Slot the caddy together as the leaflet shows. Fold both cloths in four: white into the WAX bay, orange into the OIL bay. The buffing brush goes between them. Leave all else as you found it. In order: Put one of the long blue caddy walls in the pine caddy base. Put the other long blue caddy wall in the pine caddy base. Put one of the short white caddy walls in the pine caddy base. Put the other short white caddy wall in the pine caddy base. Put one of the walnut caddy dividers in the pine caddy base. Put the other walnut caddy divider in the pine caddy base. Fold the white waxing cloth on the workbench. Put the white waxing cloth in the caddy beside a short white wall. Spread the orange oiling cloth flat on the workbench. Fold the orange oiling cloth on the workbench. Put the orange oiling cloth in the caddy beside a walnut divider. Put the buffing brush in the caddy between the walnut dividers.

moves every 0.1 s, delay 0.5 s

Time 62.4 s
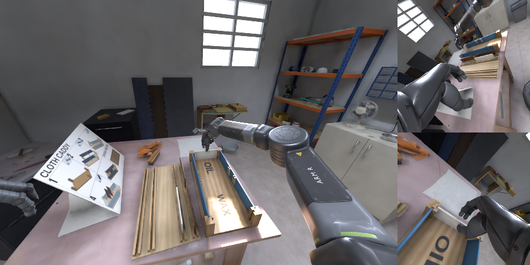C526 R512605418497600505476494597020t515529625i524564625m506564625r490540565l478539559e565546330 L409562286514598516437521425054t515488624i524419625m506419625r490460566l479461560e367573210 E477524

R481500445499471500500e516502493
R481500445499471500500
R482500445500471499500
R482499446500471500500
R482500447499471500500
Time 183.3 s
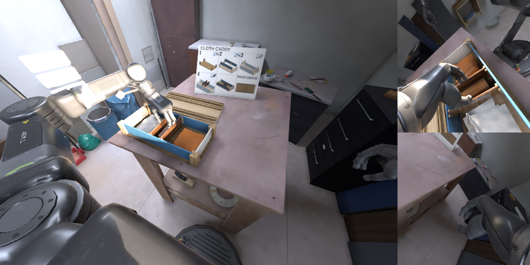C547 R623591297500600500521501598020t515529624i524564625m506564625r490540566l478539559e631541196 L458600365500600500411500546041t515481624i524424625m506425626r490460558l478459552e394552317 E526545

L510467492499490497500t500506500i500494500m500494500r500500502l500500501
L514474488499485496500r500500502
L516480486500483496500
L517483486500482496500i500499500r500500501
L517484486500482495500
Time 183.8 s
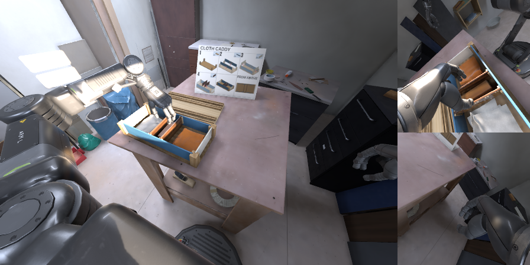C547 R623591297500600499521501598020t515529624i524564625m506564625r490540566l478539559e632541196 L459591365500600500411500546058t515490624i524416625m506416626r490460563l479461559e395551318 E526545

L517484486499482495500
L517485486499482495500
L517484486499481495500
L516484487500481495500
L516485487500483496500
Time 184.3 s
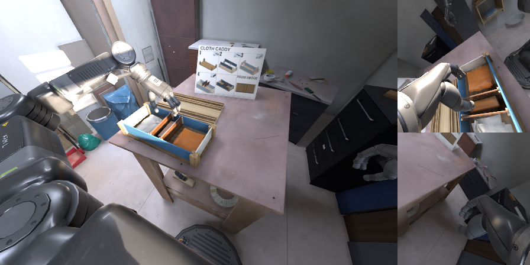C547 R623591297500600499521501598020t515529624i524564625m506564625r490540566l478539559e632541196 L465579360505600500404505526070t515495624i524411625m506411626r490460565l479461560e390549313 E526545

L514488489500486496500
L510491492499490497500
hold
hold
hold
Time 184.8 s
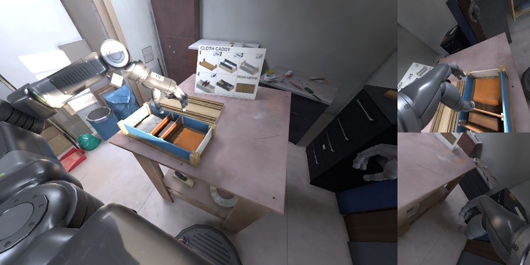C547 R623591297500600500521501598020t515529624i524564625m506564625r490540566l478539559e632541196 L475571353514599503401514490070t515496624i524411625m506410626r490460566l479461560e385548307 E526545

hold
hold
L500500500
hold
hold
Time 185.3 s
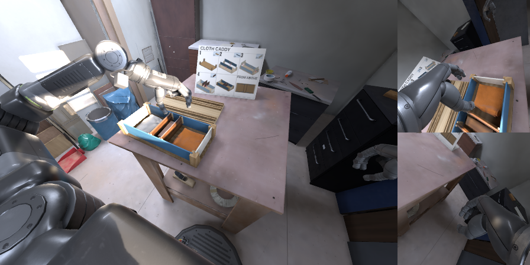C547 R623591297500600500521500598020t515529624i524564625m506564625r490540566l478539559e631541196 L479567349517598504405517476070t515496624i524411625m506410626r490460566l479461560e384547306 E526545

hold
hold
hold
hold
hold
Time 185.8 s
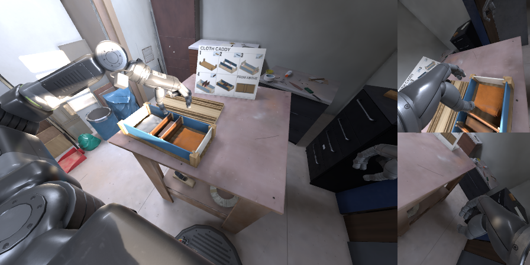C547 R623591297500600500521500598020t515529624i524564625m506564625r490540566l478539559e631541196 L479567350517598504404517476070t515496624i524411625m506410626r490460566l479461560e384547306 E526545

hold
hold
hold
hold
hold
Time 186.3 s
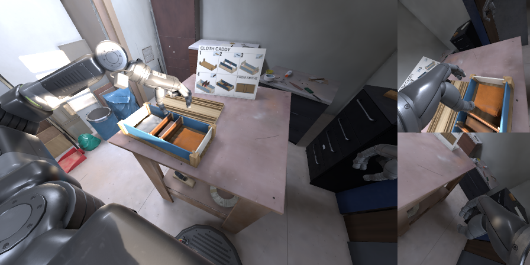C547 R623591297500600500521500598020t515529624i524564625m506564625r490540566l478539559e631541196 L479567350517598504404517476070t515496624i524411625m506410626r490460566l479461560e384547306 E526545

done
